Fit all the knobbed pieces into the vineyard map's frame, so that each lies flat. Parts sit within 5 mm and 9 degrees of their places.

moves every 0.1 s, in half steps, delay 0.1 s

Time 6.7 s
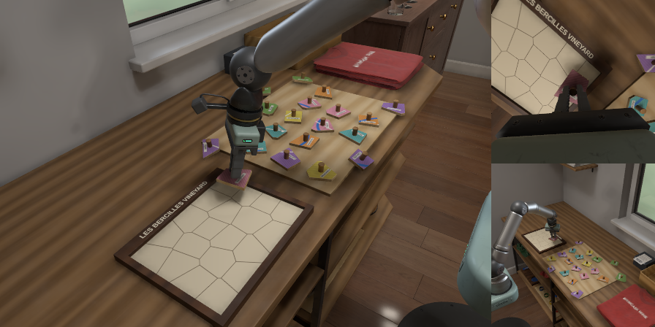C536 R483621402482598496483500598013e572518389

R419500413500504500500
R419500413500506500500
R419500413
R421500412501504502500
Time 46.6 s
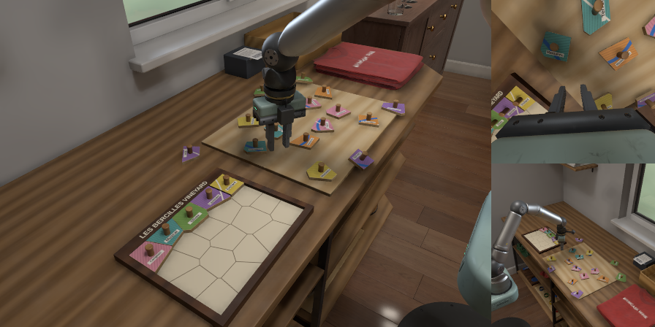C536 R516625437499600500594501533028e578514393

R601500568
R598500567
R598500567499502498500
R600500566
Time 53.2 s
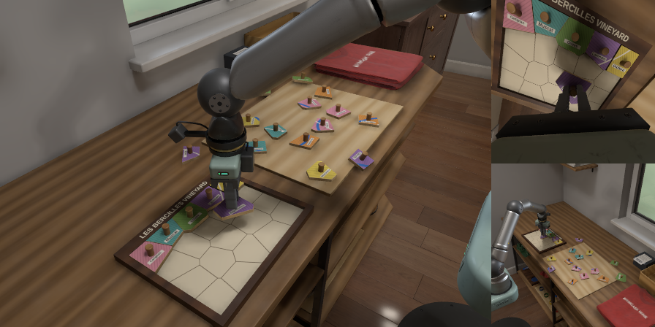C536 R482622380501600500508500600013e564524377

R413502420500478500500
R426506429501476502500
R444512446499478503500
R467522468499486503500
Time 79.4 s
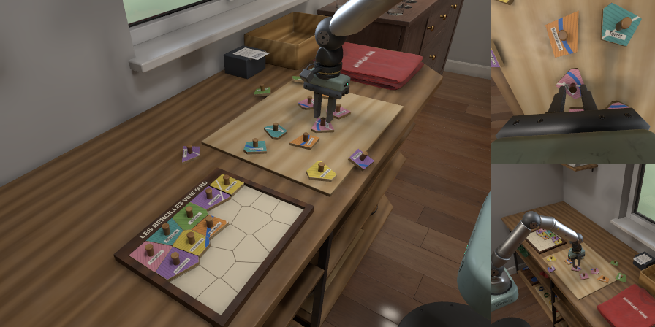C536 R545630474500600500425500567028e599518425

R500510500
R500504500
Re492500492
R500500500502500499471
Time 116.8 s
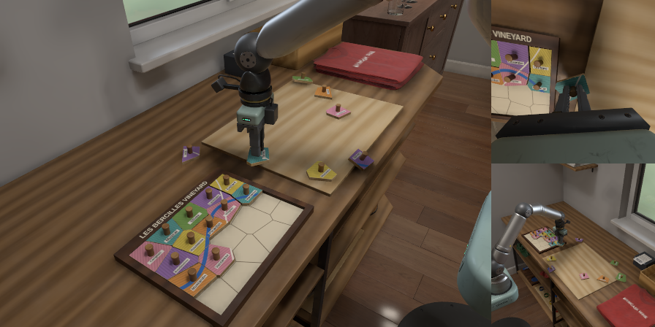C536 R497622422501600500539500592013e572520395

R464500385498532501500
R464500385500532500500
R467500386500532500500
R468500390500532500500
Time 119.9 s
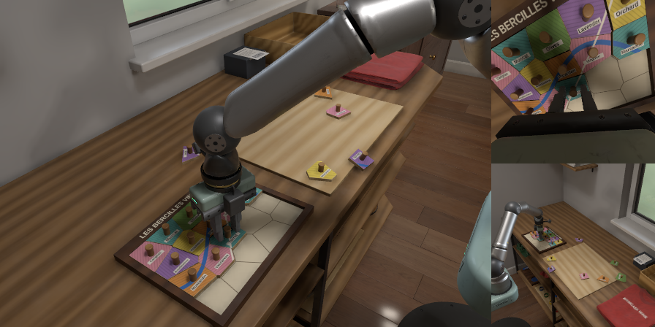C536 R482633373499600500582500557028e560528370

R500480500
R501468506501504502500
R504462515503508503500
R513468536504510505500
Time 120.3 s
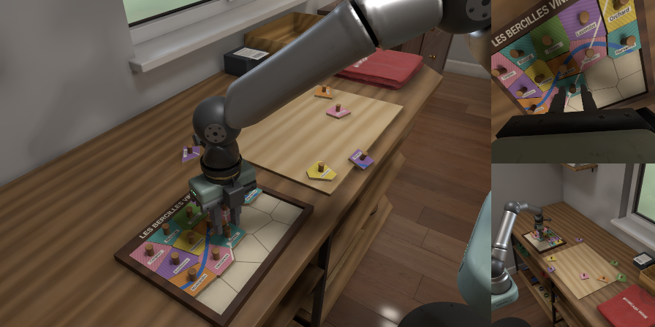C536 R482628374498600501583501556028e562527370

R521484565504510505500
R529494594504512505500
R535498607504512505500
R540500613506512504500
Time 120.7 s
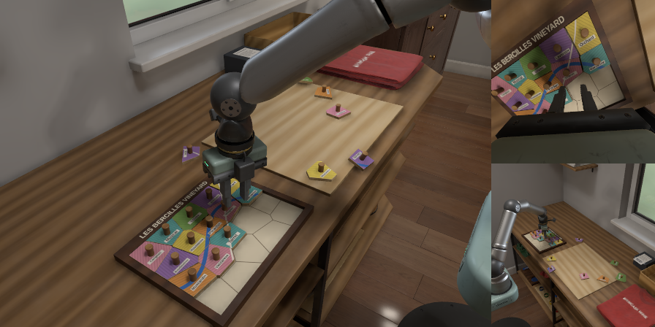C536 R488624393494600505588503548028e568520376

R540500618506512504500
R540500618506512504500
R540498618507512506500
R539500616507512506500
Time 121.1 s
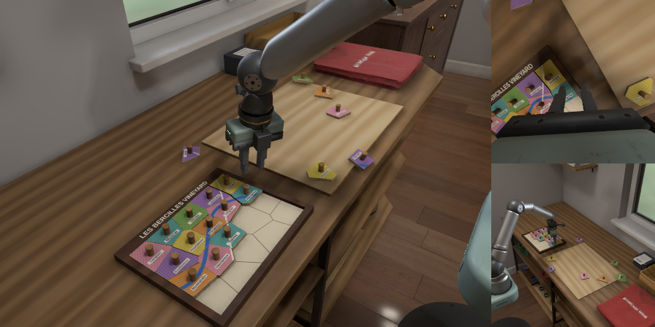C536 R496624416492599510591504540028e571518382

R539500616506512504500
R540500618506512504500
R539500616506512504500
R539500616506512504500
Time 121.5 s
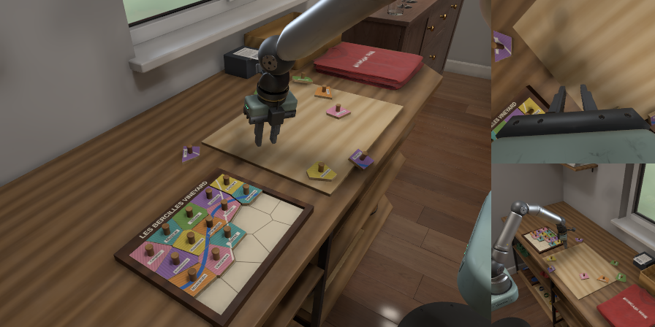C536 R504624442489598515595505532028e575517392

R539498616506512504500
R538498619506512504500
R540500618506512504500
R539500616508512503500
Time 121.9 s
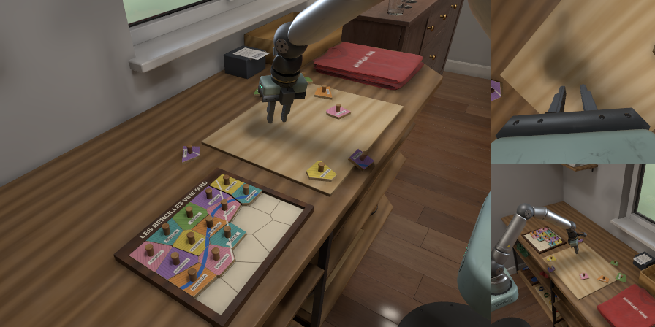C536 R514624471488597521597507522028e577520405

R539500616508512503500
R539500616506512504500
R540500618506512504500
R540498618508512503500
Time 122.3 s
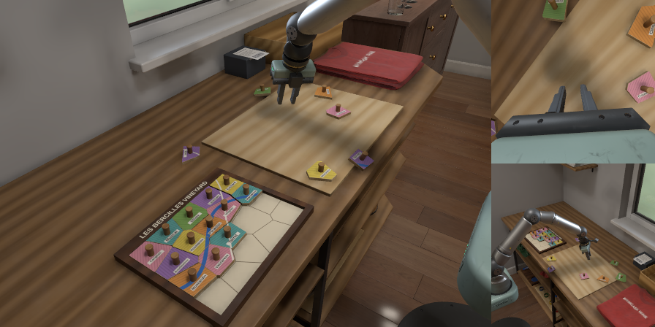C536 R522624494488596526599509515028e578524414

R539498616508512503500
R540498618508512503500
R540500618508512503500
R540500618508512503500
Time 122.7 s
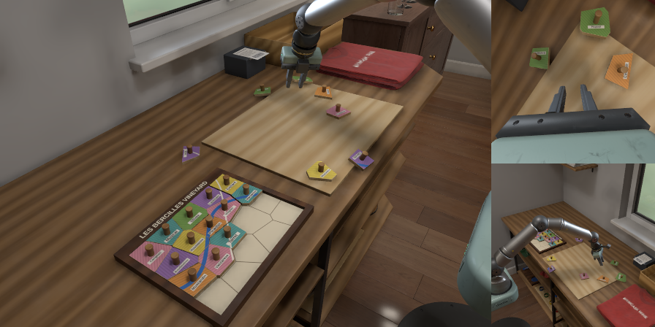C536 R531624520489594532599510506028e579533427

R539500616508510503500
R537500612508510503500
R534500605508512503500
R528502586507512501500
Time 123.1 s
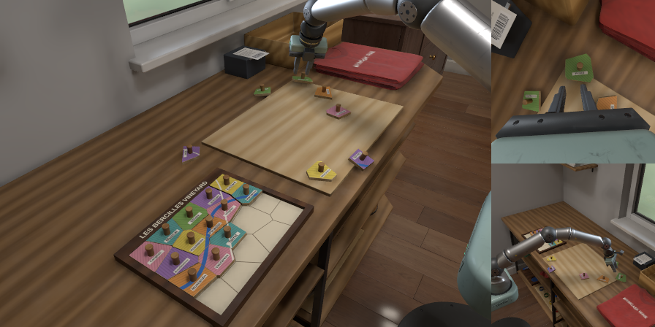C536 R539624546490592538599512498028e583548442

R519506559507508501500
R510508533505506502500
R503508512
R501506502502500499500
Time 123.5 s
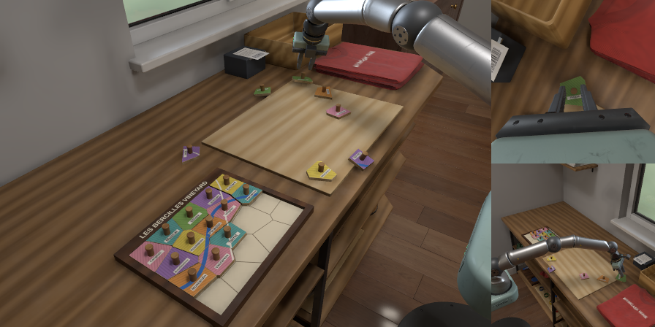C536 R543625557491591541599513493028e585561450

R500504500
hold
hold
hold
R497508499
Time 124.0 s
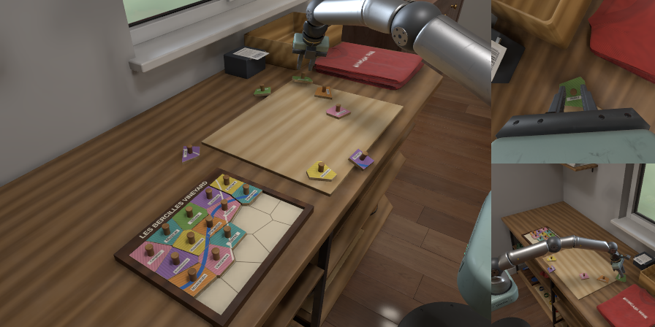C536 R543626557491590542599513493028e585562450

R497518497
R497524497
R497522497
R498516496
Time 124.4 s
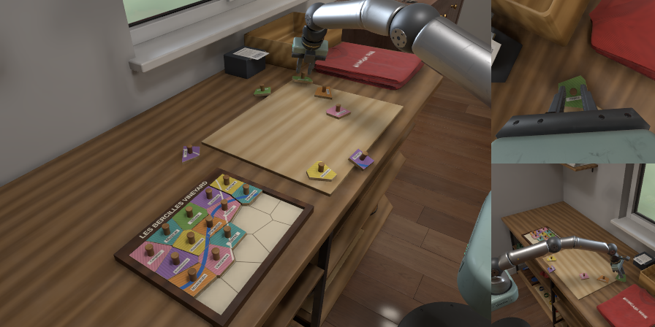C536 R542630556491590542599513493028e585562450

R498510496
hold
hold
R500500500500500500472
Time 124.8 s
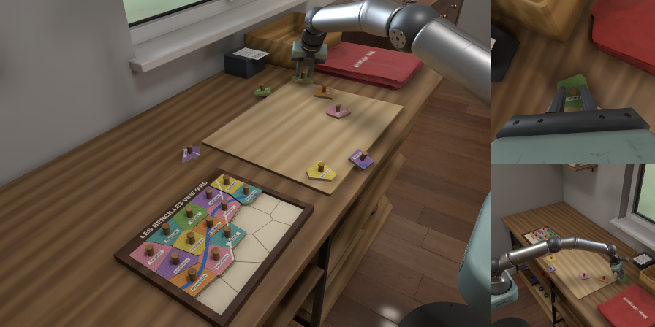C536 R542632556491590542599513493028e584563450

hold
hold
hold
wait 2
R500486500
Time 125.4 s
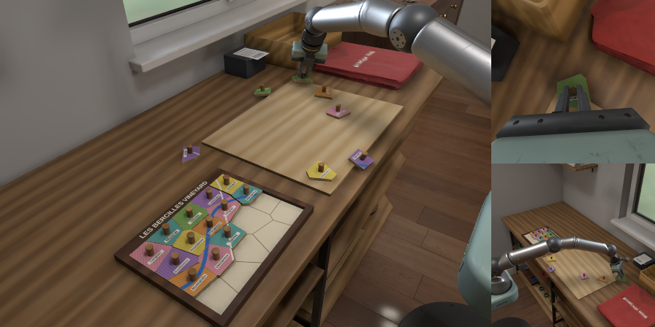C536 R542632556491590542599513493013e584563450

R499470498
R499456492502496499500
R495454483502490499500
R486462458504486498500
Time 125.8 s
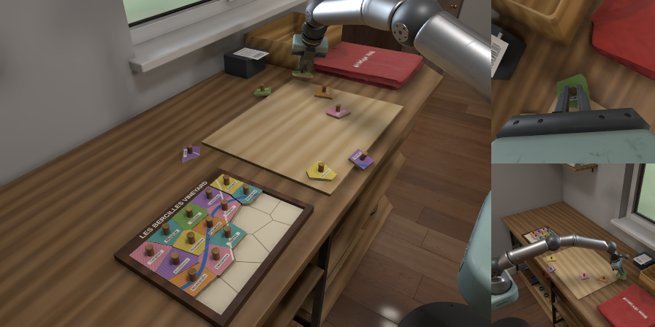C536 R542625555491590543599513495013e584559449

R479478431503484497500
R472490403503484497500
R469498392504484498500
R467500386504484498500
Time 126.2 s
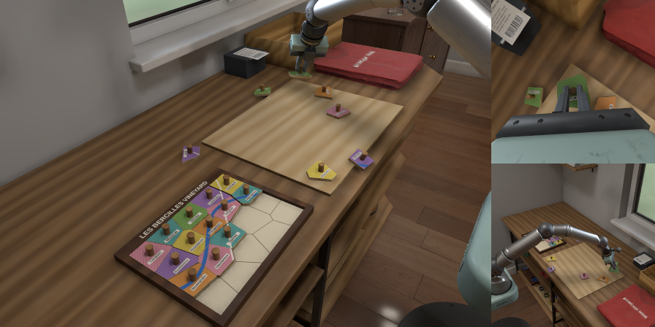C536 R536621538487589544599511508013e583541438

R468500385501484497500
R468502385501484497500
R469500387503484497500
R467500388504484498500
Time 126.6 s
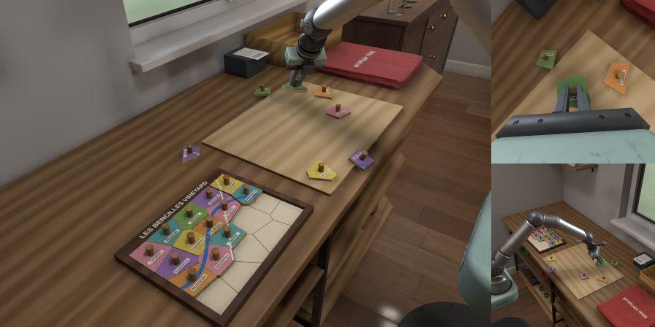C536 R529621512482588544597509520013e581526421

R467500388502484499500
R467500386502484499500
R467500386504484498500
R467500388504484498500
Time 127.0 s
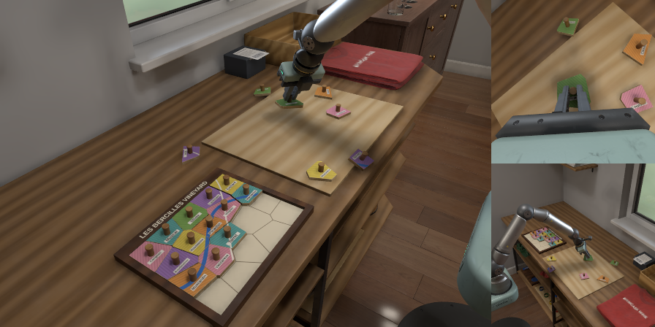C536 R522620487477587544594508533013e581517406

R467500388504484498500
R467500388504484498500
R467500386504484498500
R467500388504484498500
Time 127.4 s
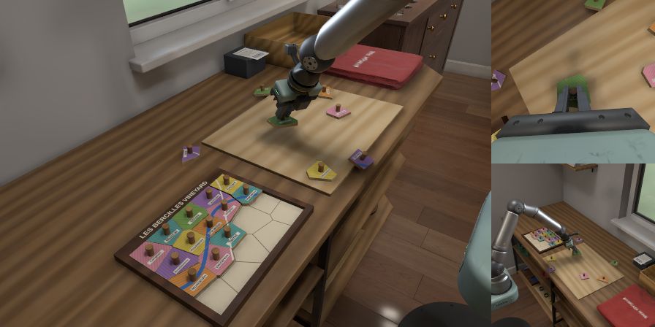C536 R515620462473586544589506544013e580512389

R467500388504484498500
R467500388504484500500
R465500387504484500500
R465500387504484500500
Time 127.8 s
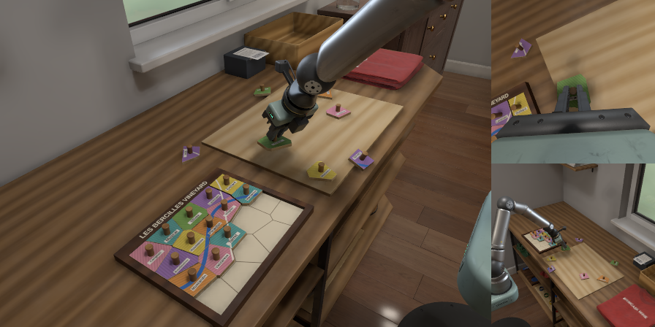C536 R507620437467584543583504555013e580511373

R467502386503484501500
R469500387503484501500
R467500388504484500500
R467500388504484500500
